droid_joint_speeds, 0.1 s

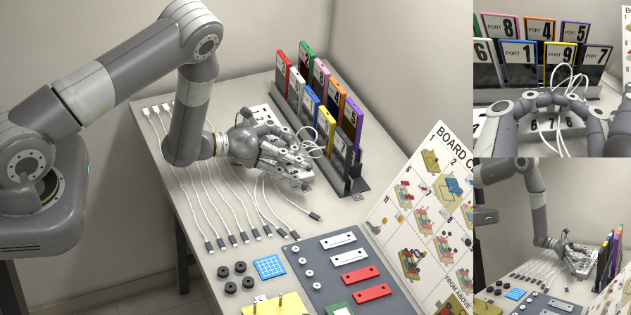R joints -28 68 16 113 61 -107 110, 627 329 67, 98 15 -15, 15 -99 1, 0, tips 0 -12 158, 30 126 155, 0 7 161, -30 123 158. Torso joints 844. Base. Camera 361 -1024 1251, 7 74 -67, 100 -9 1

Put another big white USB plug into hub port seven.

[0.02, -0.20, 0.03, 0.10, 0.00, 0.10, -0.10, 1.00, 0.000, -0.146, 0.071, 0.000, -0.010, 0.010, 0.000, 0.210, 0.114, 0.000, -0.010, 0.011, -0.001, 0.000, 0.000, 0.00]
